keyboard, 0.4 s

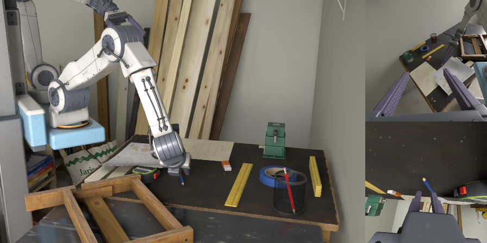R -2 504 1155, 14 62 77, -98 0 18, 22. L -184 130 1572, 63 53 -57, -73 14 -67, 80. Camera 539, 0 29 96, 100 0 0

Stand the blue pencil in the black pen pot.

R> d1 f7 z15
